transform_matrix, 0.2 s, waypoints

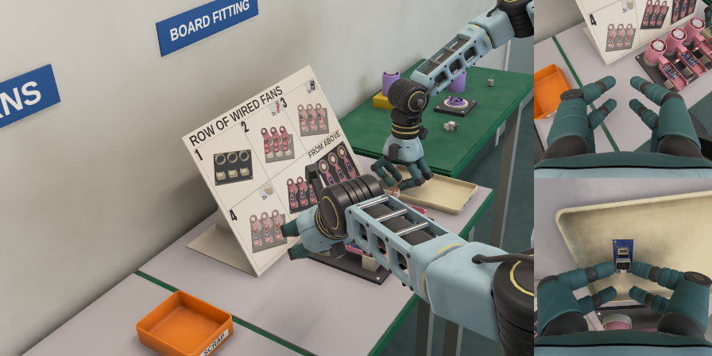R 458 -199 4, 2 9 -100, -98 20 0, 16, tips 19 -16 109, 19 16 109, -19 15 109, -19 -16 109. L 451 253 164, 54 -45 -71, -64 -77 0, 18, tips 19 17 131, 19 -17 131, -19 -17 131, -19 17 131. Base. Camera 62 960 752, 47 -72 -50, -86 -51 -8
right matrix: -0.198 -0.980 0.016 0.458 -0.976 0.198 0.086 -0.199 -0.088 0.002 -0.996 0.004; gripper: 0.016; thumb: 0.019 -0.016 0.109; index: 0.019 0.016 0.109; middle: -0.019 0.015 0.109; ring: -0.019 -0.016 0.109
left matrix: 0.547 -0.637 0.543 0.451 -0.453 -0.771 -0.448 0.253 0.704 -0.001 -0.710 0.164; gripper: 0.018; thumb: 0.019 0.017 0.131; index: 0.019 -0.017 0.131; middle: -0.019 -0.017 0.131; ring: -0.019 0.017 0.131
base: 0.000 0.000 0.000

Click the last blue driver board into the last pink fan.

right matrix: -0.198 -0.980 0.016 0.458 -0.976 0.198 0.086 -0.199 -0.087 0.002 -0.996 0.004; gripper: 0.006; thumb: 0.019 -0.011 0.109; index: 0.019 0.011 0.109; middle: -0.019 0.010 0.109; ring: -0.019 -0.011 0.109
left matrix: 0.547 -0.637 0.543 0.451 -0.452 -0.771 -0.448 0.253 0.704 -0.001 -0.710 0.164; index: 0.019 -0.018 0.130
